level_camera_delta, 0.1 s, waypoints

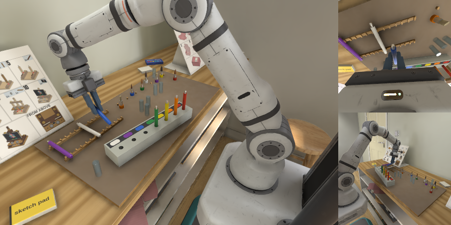R -229 402 548, 28 95 -12, 65 -10 75, 11. Base. Camera 502, 3 59 81, 100 -5 0

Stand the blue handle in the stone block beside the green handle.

R522482487516508511497
